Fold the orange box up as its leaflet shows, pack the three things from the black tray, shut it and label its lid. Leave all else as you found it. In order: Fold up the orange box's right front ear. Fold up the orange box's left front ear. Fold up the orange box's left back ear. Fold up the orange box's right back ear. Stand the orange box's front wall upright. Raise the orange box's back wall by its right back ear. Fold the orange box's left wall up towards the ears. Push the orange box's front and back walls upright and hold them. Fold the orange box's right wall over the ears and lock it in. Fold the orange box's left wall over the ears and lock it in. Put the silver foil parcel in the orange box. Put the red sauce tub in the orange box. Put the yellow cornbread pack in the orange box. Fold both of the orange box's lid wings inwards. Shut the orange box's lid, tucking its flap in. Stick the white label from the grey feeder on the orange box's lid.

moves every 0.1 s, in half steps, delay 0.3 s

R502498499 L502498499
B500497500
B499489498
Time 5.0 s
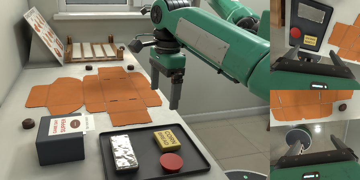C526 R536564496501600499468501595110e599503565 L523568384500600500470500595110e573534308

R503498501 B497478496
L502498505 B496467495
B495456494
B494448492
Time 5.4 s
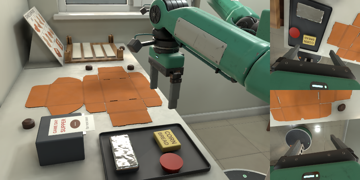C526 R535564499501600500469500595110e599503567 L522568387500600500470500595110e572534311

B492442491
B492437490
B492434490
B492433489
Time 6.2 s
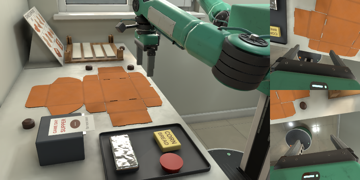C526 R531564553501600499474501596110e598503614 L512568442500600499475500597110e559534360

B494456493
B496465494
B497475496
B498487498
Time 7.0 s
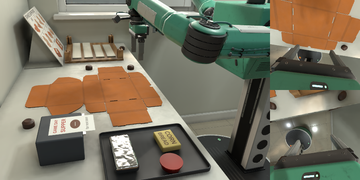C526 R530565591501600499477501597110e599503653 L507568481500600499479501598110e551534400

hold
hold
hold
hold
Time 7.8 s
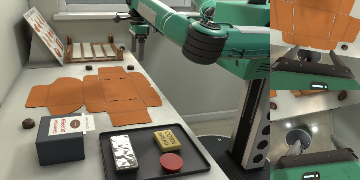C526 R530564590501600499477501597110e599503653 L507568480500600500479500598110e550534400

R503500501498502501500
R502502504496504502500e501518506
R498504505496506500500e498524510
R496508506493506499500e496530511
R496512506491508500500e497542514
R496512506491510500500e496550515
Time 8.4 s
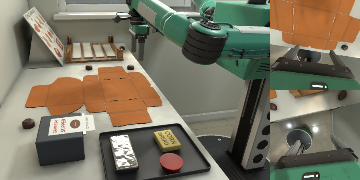C526 R530565591500600498479503598110e600505654 L507568480500600500479500598110e550534400

R495516502491510500500e491556515
R491520500488510499500e486562513
R487522495488508499500e481568512
R484524489488508497500e474574509
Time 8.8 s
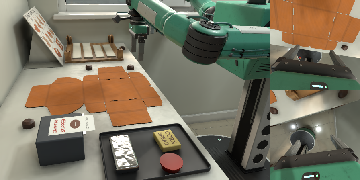C526 R528568592501600491486509599110e600513656 L507568480500600500479500598110e550534400

R481524482488506497500e465576504
R477524473488504497500e456574500
R476524465489502496500e449570494
R474522457492502497500e442568488
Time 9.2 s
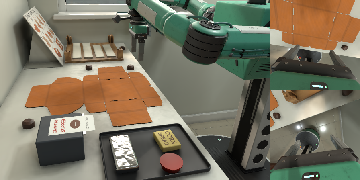C526 R525573591502598482492518598110e597526659 L507568480500600500479500598110e550534400

R472518451494498496500
R471514445497496497500e426558476
R469510439498496496500e427526473
R468502431502494499500e419516465
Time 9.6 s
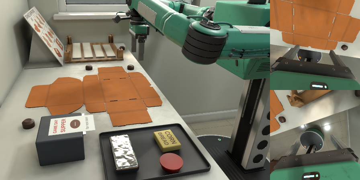C526 R519578583505597475494526596110e587540658 L507568480500600500479500598110e550534400

R466498428504492500500e411512456
R470494432506492499500e416508454
R475488437508492503500e426494456
R479486442511492504500e429486452
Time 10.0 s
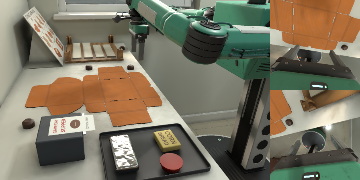C526 R512580570508596475491526596110e572549652 L507568480500600500479500598110e550534400

R479482446513492505500e434480455
R480480450513492505500e441474456
R483480455513494505500e446468456
R484480459512496508500e454468459
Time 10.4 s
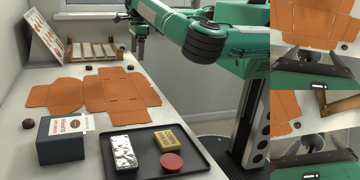C526 R507578557508598482485519597110e556548642 L507568480500600500479500598110e550534400

R487480466512496508500e462472462 Le499502503
R490478472511498506500e468470466
R493484479511498504500e475474472
R495486483509498505500e482476479
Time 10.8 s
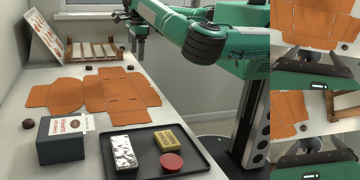C526 R502575548504600492480509598110e545542633 L507568480500600500479500598110e550534400

R496488486
R499492492503500503500
hold
hold
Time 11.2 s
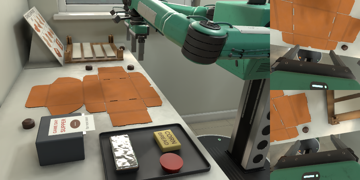C526 R501572544501600499478501598110e539535627 L507568480500600500479500598110e550534400

hold
hold
hold
R505496498
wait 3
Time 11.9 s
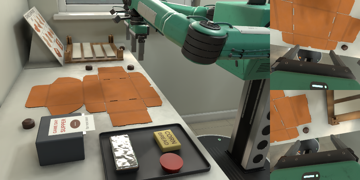C526 R500571544500600500478500598110e538535626 L507568480500600500479500598110e550534400

R504508474500500500460 L513510475507500501460e518492462
R507522447500500500460 L525522448517500504460e539502420
R510534419501500502460 L536534419524498505460
R514546411501500502460 L542546407528498505460
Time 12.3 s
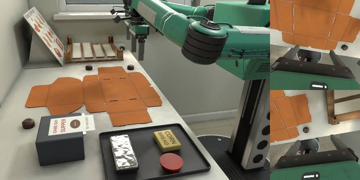C526 R501571543500600500478500598108e538535626 L507568480500600500479500598110e550534400

R510564424500500500460 L538564418527500506460
R509578446500500500460 L531578436522500506460
R506572473498500501476 L519576468514500503474
R503554492 L509560490507500501500
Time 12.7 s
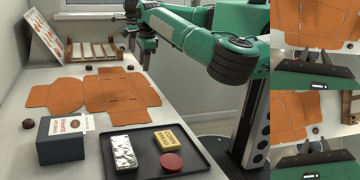C526 R503580527500600500478500598032e531536616 L514577463496598518478482596035e563539379

R501530502 L503534501
R501512502 L501512502
hold
hold
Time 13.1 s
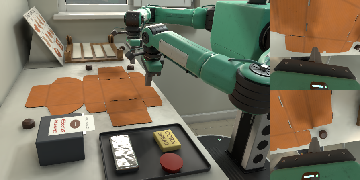C526 R503594522500600500478500598000e528543612 L517592457494596527479472594000e574552367

hold
hold
R501498502
L504496500
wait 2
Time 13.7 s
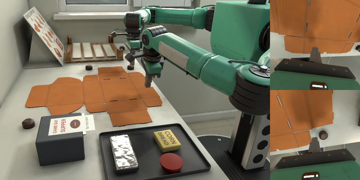C526 R503595522500600500478500598000e528544612 L517592457494596527479473594000e574552367

hold
R502524499 L502526499
R502546499 L503552501
R501546497 L503558501
R502530495e496510491 L500542500
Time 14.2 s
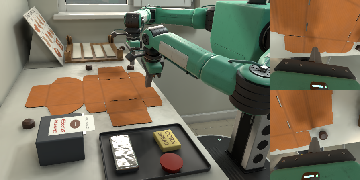C526 R503595522500600500478500598000e528544612 L518592457494596527479473594000e574552367

R505514491e494502487 L502524499
R503506488
R502504484
R503504481
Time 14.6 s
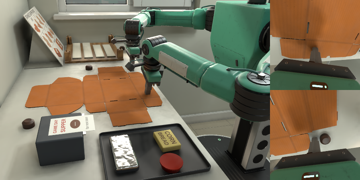C526 R503603521500600500478500598000e528547611 L518601457493596527479472594000e575557367

R504504483 L502522499501500497500
hold
hold
hold
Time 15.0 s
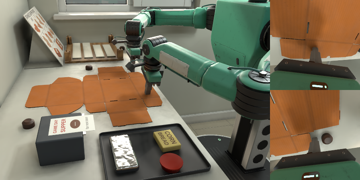C526 R504603520500600500478500598000e527547609 L518601457493596527479472594000e575556367

R501494493498500510500 L502518499
R501482493495500519500 L502516499
R502472490491500530500
R504468489488500538500
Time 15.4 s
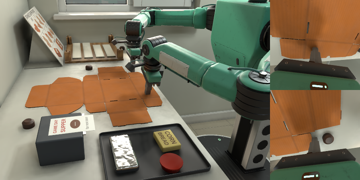C526 R504603519499600500478499598000e527547609 L518601457493596527479472594000e576557367

R505470487489500540500
R505468482492500536500
R507466475494498522500
R507468471496498506500
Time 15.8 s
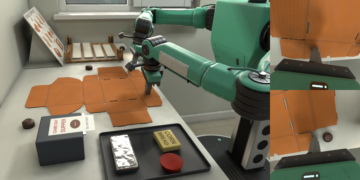C526 R504599519476597495478500598000e528546612 L518601457494596527479472594000e576556367

R507474466501500487500
R509482461502500471500
R515496443496498460500
R516512427486496458500
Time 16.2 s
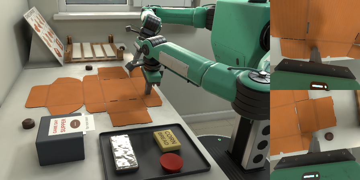C526 R505592515465593493478499598000e528543612 L518601457494596527479472594000e576556367

R515516426481496460500
R515520430477496467500
R514534442475498478500
R509548457478500490500 L502512499
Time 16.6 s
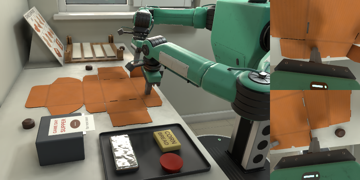C526 R507592503492599489478509597000e523544602 L518601457494596527479472594000e575556367

R507550475 L502492499
R504540489 L503472492496500500500
R504522498 L515462443483500496500
R503522501 L526468390468500492500
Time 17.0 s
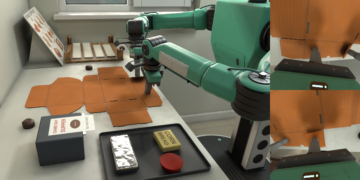C526 R510600492506596474479527594000e522553598 L518601457494596527479472594000e575556367

L531488362464500492500
L529504367468500492500
L519520413481500495500
L507530466
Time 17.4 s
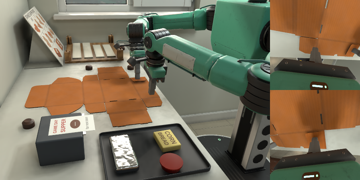C526 R510601492506596473479528594000e522555598 L521594442497599512478487597000e578550363

L501532497
L499526503497500499500
L499514507
L497504514
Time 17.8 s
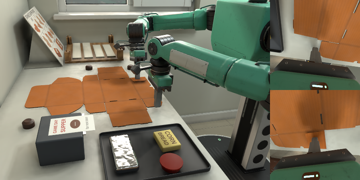C526 R510601492506596473479528594000e522555598 L525599427500600501478499598000e586549357

L497504519
L497502519501500502500
L499492512500500509500
L498482510497502519500
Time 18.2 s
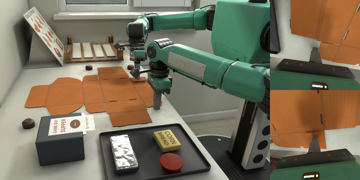C526 R510601492506596473479528594000e522555598 L524602428500600499478500597000e585550358

L499474512496502530500e516484486
L497470514495500539500
L498470516493500540500
L497470519494500536500
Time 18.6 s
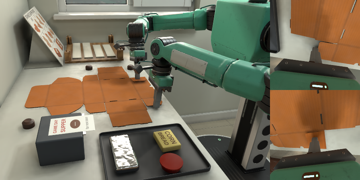C526 R510601492506596473479527594000e522555598 L524600429491600497478501598000e585550358

L495470524497502523500
L493470529501502506500
L491474534505500487500
L490484542511500471500
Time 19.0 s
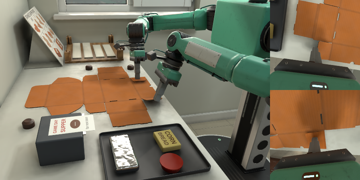C526 R510601492506596473479527594000e522555598 L524594431465593491477501597000e588547355

L485498557520502467500
L484512568529502467500
L486514572534502474500
L485518570537504480500
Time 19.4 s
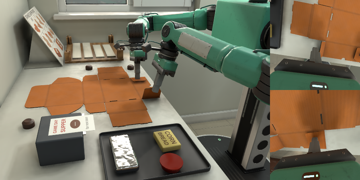C526 R510601492505596473479528594000e522555598 L522588438477597495478500598000e582544359

L488534558531502491500
L491548543522500499500
L495550524512500503500
L499540512
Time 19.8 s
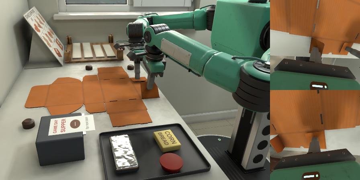C526 R510601492506596473479528594000e522555598 L519592452495598520479480596000e575550366

L501524502
R504514498 L501512502
R504470498e496478500 L501470502
R497428497 L493428499497500499500
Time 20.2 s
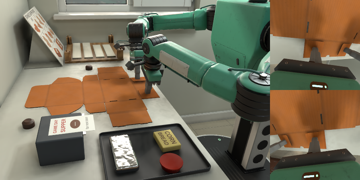C526 R510601492505596473479528594000e522555598 L518599457493596527479472594000e576557367

R464432492 L458424484490500498500
R430470485 L421458465483500496500e459458536
R404500481 L400492441481500495500e461466537
R395506478 L401506419481500497500
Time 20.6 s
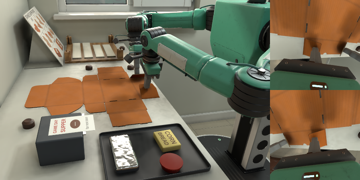C526 R508592491506596473479527594000e521551597 L516591456494596526479473594000e574554367

R396504478 L412510403484500498500
R396500478 L420512397484500498500
R396500478 L422514397486500497500
R397502479 L423514398487500499500
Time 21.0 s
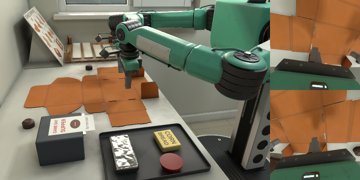C526 R488592486507596473479527594000e518549589 L495589443498599513478487597000e567546374

R414502483 L434512413487500499500
R435500487 L451510434489500500500
R464500494 L475504463494500501500
R487498499 L491500484
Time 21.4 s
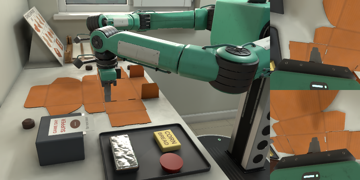C526 R466593481507596473479527594000e515548575 L479592421500600504478496597000e563544378

R498498501
hold
hold
hold
